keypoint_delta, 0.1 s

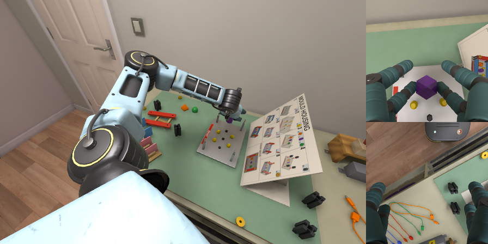R 365 306 -77, 0 100 0, -56 0 83, 112, tips 19 -66 131, 19 66 131, -19 66 131, -19 -66 131. L 238 469 524, 35 76 55, 84 0 -54, 38, tips 19 28 131, 19 -27 131, -19 -21 132, -19 20 132. Base. Head 56 45. Camera 607, 0 71 71, 100 0 0

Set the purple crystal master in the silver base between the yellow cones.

R500500500500500500500500500i500500500m500500500 L480525453490503506495502498t500500500i500500500m500513496r500487496 B500500500
